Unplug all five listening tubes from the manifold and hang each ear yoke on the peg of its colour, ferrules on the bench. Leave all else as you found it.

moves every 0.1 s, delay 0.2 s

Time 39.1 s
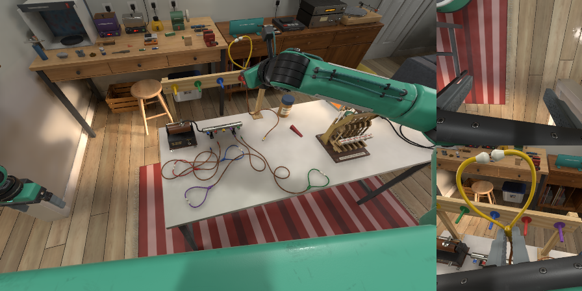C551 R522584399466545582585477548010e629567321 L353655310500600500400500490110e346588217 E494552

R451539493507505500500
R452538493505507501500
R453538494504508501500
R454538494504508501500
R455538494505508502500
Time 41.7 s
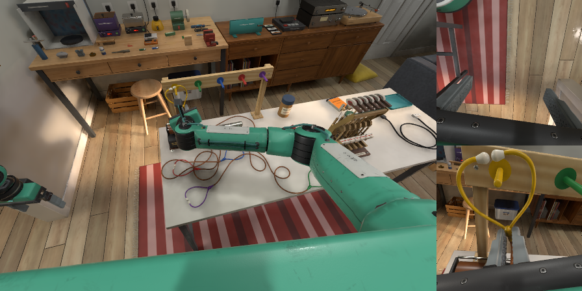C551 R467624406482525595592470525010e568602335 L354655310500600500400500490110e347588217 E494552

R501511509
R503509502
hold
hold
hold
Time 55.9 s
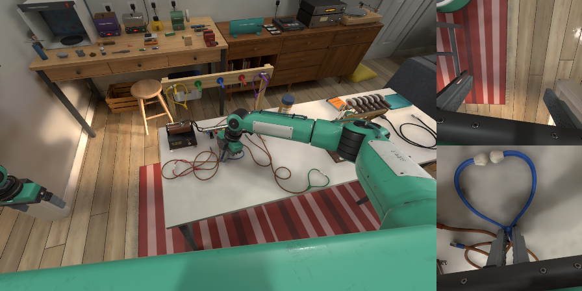C551 R508670369475595482560501420010e598595332 L354655310500600500400500490110e347588217 E494552

R511463498509495497500
R522460495516488498500
R539469491524480498500
R550483489530474498500
R556491488532470497500e560479466
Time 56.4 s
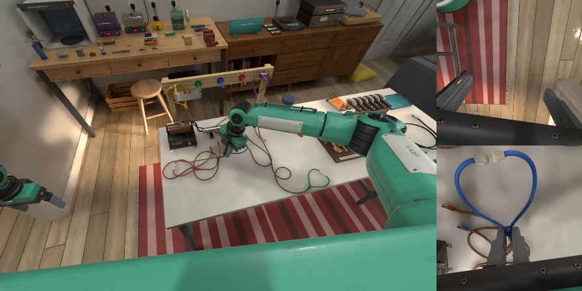C551 R512656368480598492566508425010e606588331 L354655310500600500400500490110e347588217 E494552

R556492488532470494500e557480461
R555491487533471491500e553482456
R554491486533472488500
R554490487532474485500
R551490488530477484500
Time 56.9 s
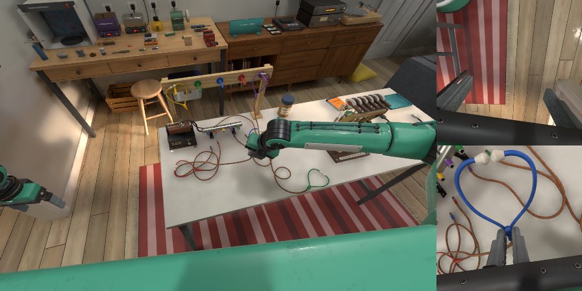C551 R539649362481591537594528479010e635578313 L353655310500600500400500490110e346588217 E494552

R541492491525483486500
R528495493517489490500
R514498497509494494500
R505500499
hold
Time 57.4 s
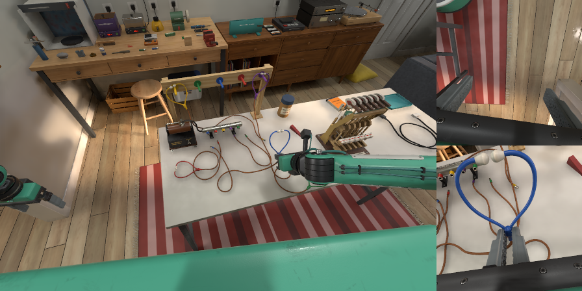C551 R562644357482570569597503523010e652573290 L353654310500600500400500490110e346588218 E494552

hold
hold
R495495510503502499500
R488489524506504498500
R481482539510506497500
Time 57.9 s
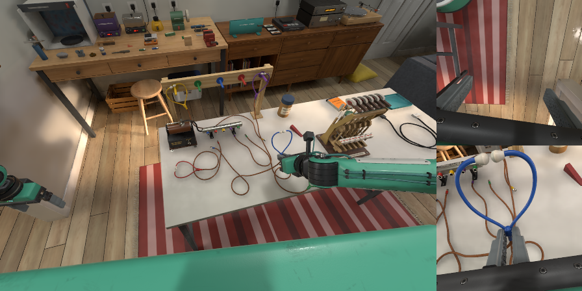C551 R563644357482568571597500525010e653572288 L353655310500600500400500490110e346588218 E494552

R475477550513508496500e470510545
R472473555515509496500e463510549
R470472556516508496500e459510547
R465476552517504498500e459511541
R459480547519500499500
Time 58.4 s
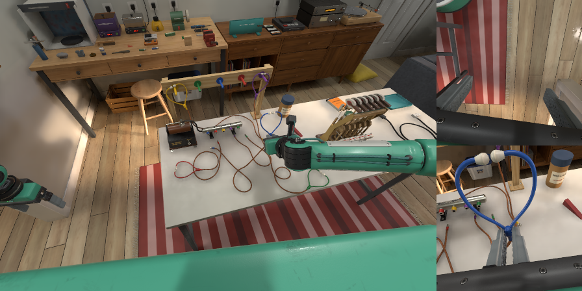C551 R552634377494555583599491513010e641578307 L353655310500600500400500490110e346588218 E494552

R453486541520496501500
R448491535521492503500
R446496529522489503500
R448498524521489503500e461519517
R457499518517491502500e466514514
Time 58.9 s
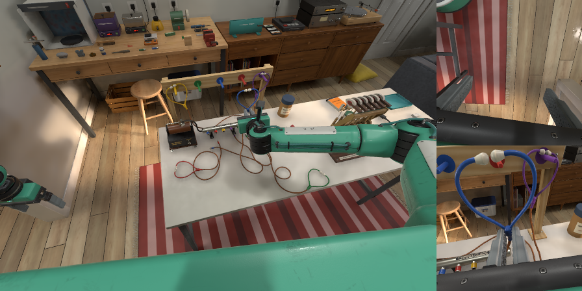C551 R530624402493525597599487511010e620586324 L353655310500600500400500490110e346588217 E494552

R470499513513494502500e474510509
R485500506507497501500
hold
R501501499501499500500
R502501499
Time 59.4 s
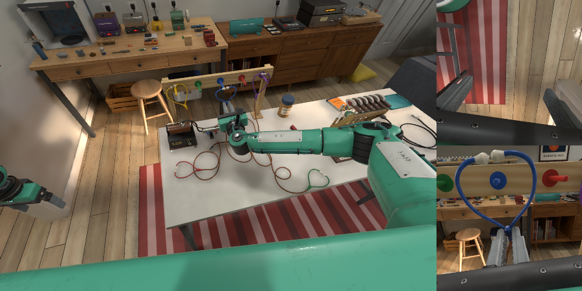C551 R511623411480498598597486520010e605594329 L354655310500600500400500490110e347588217 E494552

hold
hold
hold
R499501510
R496501521
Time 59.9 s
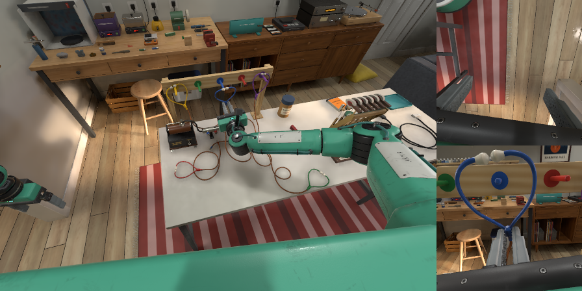C551 R511623411479497598597486520010e605594329 L353655310500600500400500490110e347588217 E494552

R493501530
R492503531498500500500
R496508521489500498500
R500512508479500495500e500476510
R504513496475500494500e505470510
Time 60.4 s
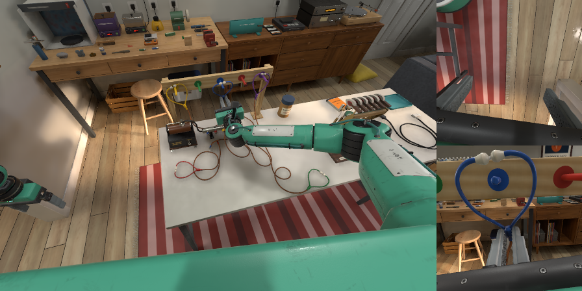C551 R508624422479498598597486520010e598594332 L353655310500600500400500490110e347588217 E494552

R505512490477500494500
R503508492486500496500
hold
hold
R501504500499500500500
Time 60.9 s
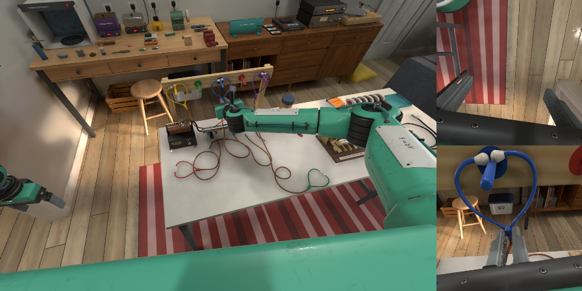C551 R508628422481533593596486525010e600583336 L354655310500600500400500490110e347588218 E494552

hold
hold
R502504499500500500540
R502504499500500500540
R502504499499500500540
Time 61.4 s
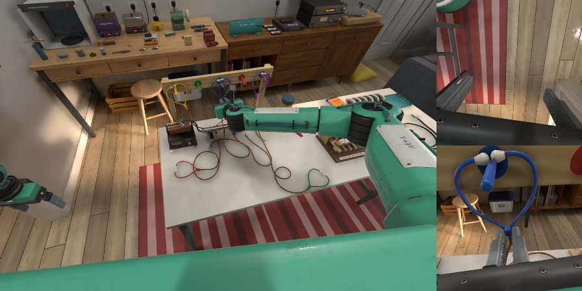C551 R508628422481534592596486525010e600583336 L354655310500600500400500490110e347588218 E494552

R501500500500500500521
hold
hold
R501502497
R504505487
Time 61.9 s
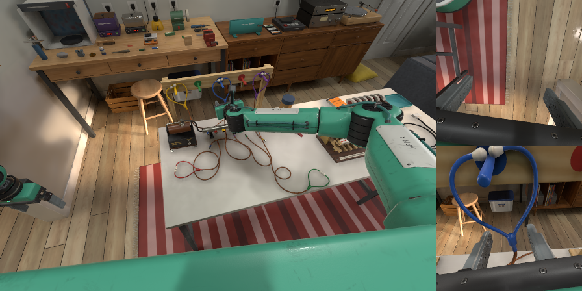C551 R508629422481534592596486525054e600583336 L353655310500600500400500490110e346588217 E494552

R508509474
R512513461
R515516453499500501500
R523518451493501504500
R533518452487503508500e538497479
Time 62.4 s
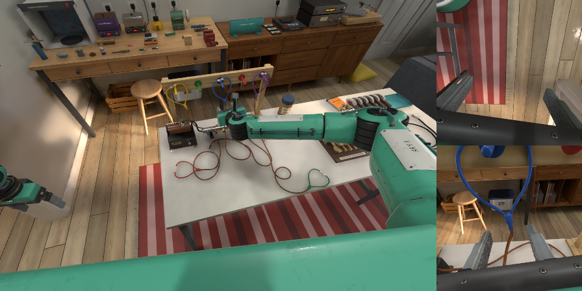C551 R511633413481534592596486525054e605586333 L354655310500600500400500490110e347588217 E494552

R545518455478506513500e546488474
R554518458471509517500e552481468
R558517459467511518500e552475465
R558517458467513517500e548472463
R559516457466515516500
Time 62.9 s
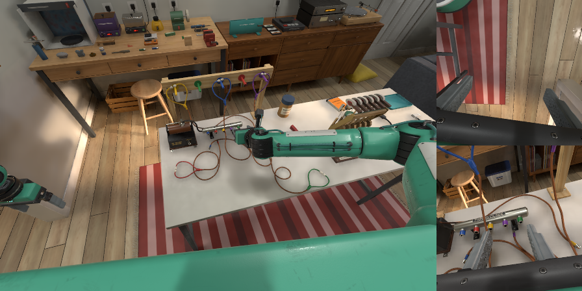C551 R530642389479556580598510518054e626584320 L353655310500600500400500490110e346588217 E494552

R559515456465517514500
R558515456465518511500
R558514457466519509500
R559513457466520507500
R559512456465520505500
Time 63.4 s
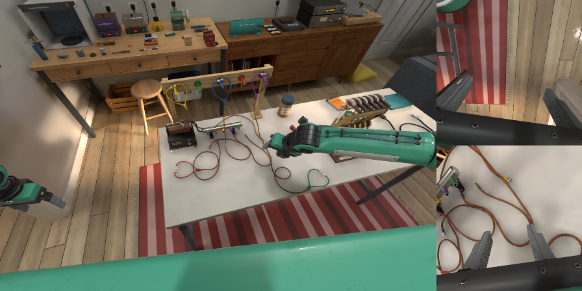C551 R559650366477588541591535477054e647572300 L353655310500600500400500490110e346588218 E494552

R557512457466520502500
R553510459468519500500
R542508468475515499500
R530505478482511499500
R516503489
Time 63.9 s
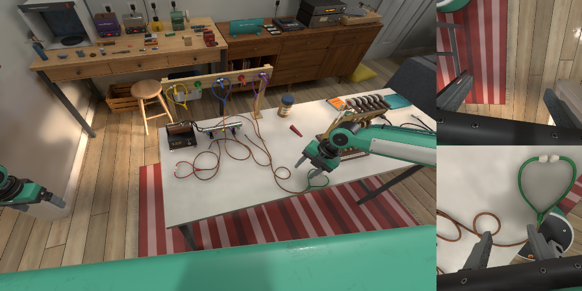C551 R589657344477597493572513432054e656566284 L353655310500600500400500490110e346588218 E494552

hold
R500500499499500500500
hold
R500501500
R500503499500500500468
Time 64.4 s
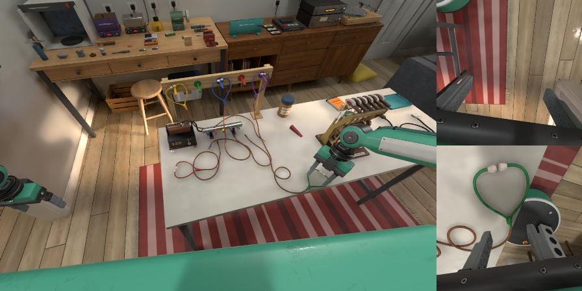C551 R597658338476595480565500424054e657565281 L353655310500600500400500490110e346588218 E494552

R497510496
R494519493500500499500
R493524492
R494523493
R495520494e497503507
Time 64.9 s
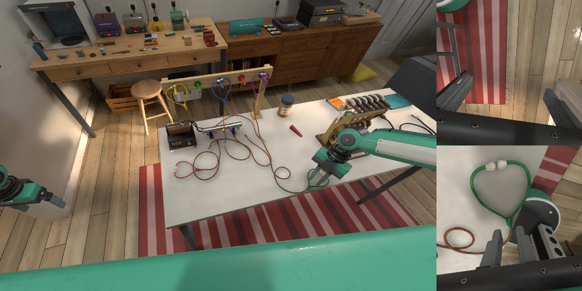C551 R595662337476595480565500424022e657567283 L353655310500600500400500490110e346588218 E494552

R497516496
R498509498
hold
hold
hold
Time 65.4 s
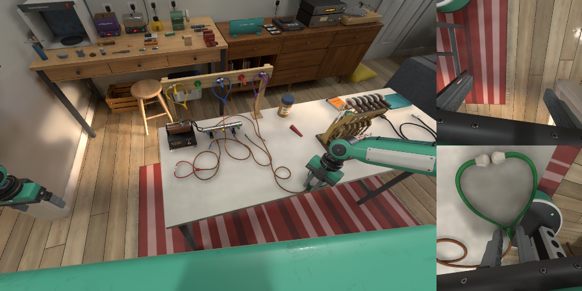C551 R593670335477595480565500424021e655569286 L353654310500600500400500490110e346588218 E494552

R500504498500499500479
hold
hold
hold
R501497497500500499500
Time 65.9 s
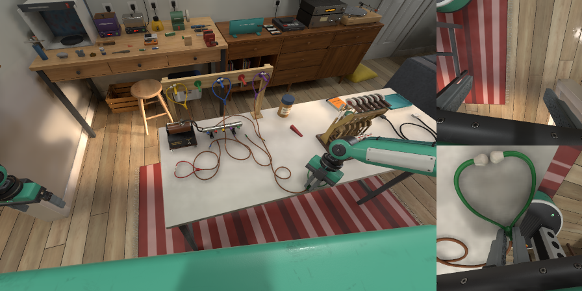C551 R593670335477595480565500424010e655569286 L353655310500600500400500490110e346588218 E494552

R501484497501500498500
R500465499502499498500
R500451500502497497500
R500442500501493498500
R501437501499489499500
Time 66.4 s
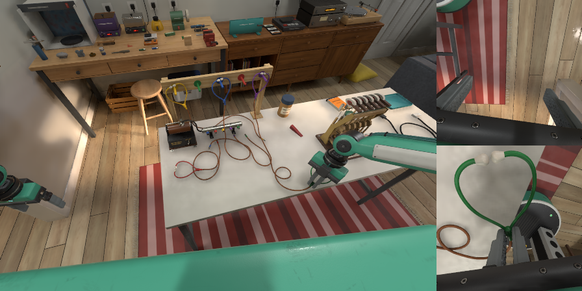C551 R593660335480596482566500425010e657566282 L353654310500600500400500490110e346588218 E494552

R502433501497486501500
R502431501496484502500e502486498
R502431501496484502500e500486503
R501431501496484503500e498488508
R499430502498484503500e497490510
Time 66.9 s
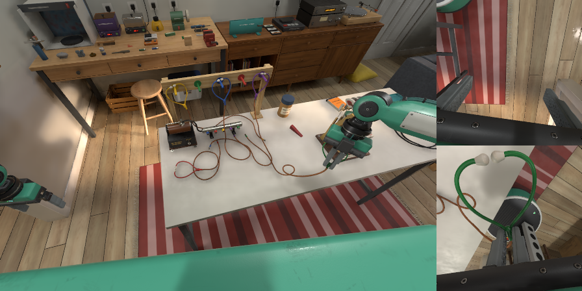C551 R594625336484596476581498441010e659559277 L353655310500600500400500490110e346588218 E494552

R495431503501484503500e495488512
R488433506506485502500e494486516
R479436509512486501500e492485520
R471439512518487500500e490481522
R465443515523489500500e487480525
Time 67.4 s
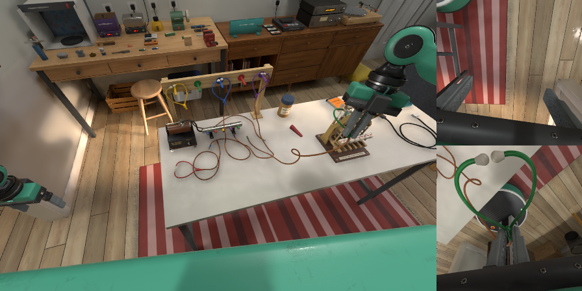C551 R590589338488596476594503465010e658553281 L353655310500600500400500490110e346588218 E494552

R461444516526490499500e486479526
R460444517527490498500e483477529
R461444517526490497500e479472530
R461444517526490496500e477469529
R461443516527490495500e473467529
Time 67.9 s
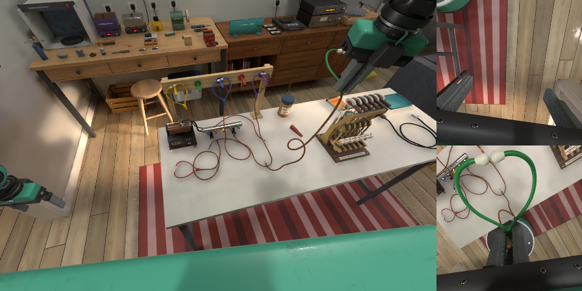C551 R572559347492598517599510488010e651543293 L353655310500600500400500490110e346588218 E494552

R460444516528491494500e471466527
R457454520528491494500
R453473525529492495500
R454499528526493497500
R462527526520495500500
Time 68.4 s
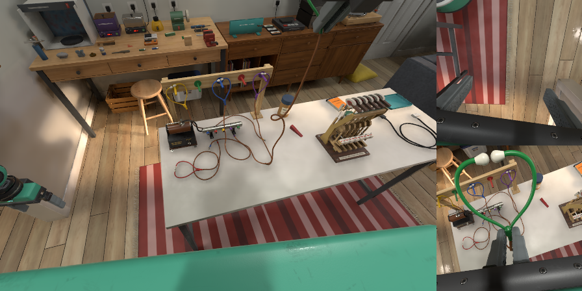C551 R550531357495579561600500508010e638527308 L353655310500600500400500490110e346588218 E494552

R470543524514496502500
R474549522512497503500
R475550521511497503500e487523518
R474552521511497502500e485525519
R474551521511498502500e483527520
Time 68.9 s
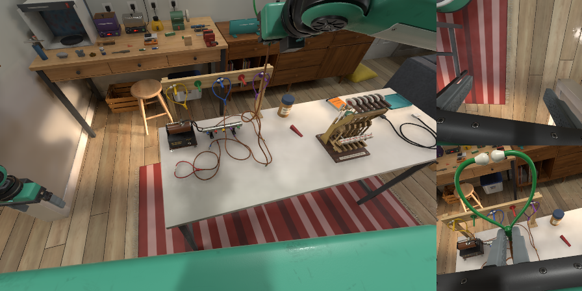C551 R530546370489557582599497515010e628532319 L353655310500600500400500490110e346588218 E494552

R474551521511498503500
R474552521511498503500
R475552521511497502500
R475551521511498502500
R475550520511498502500
